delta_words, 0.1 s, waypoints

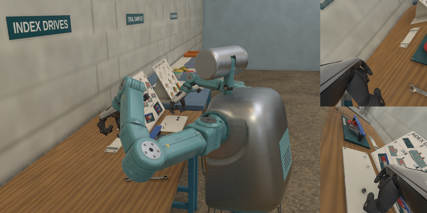R 92 584 1795, 0 100 0, -89 0 -45, 20, tips 16 22 106, 17 72 108, 6 43 74. L -180 428 1052, 1 100 0, 88 -1 -48, 27, tips 16 -17 106, 16 -76 108, 6 -43 74. Base. Camera 632, -1 29 96, 100 2 0

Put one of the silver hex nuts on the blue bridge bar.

R down 25 near 5 open 1t500500500i500500500m500500500 L right 0 cw 1 open 1t500500500i500499500m500500500 B500500500
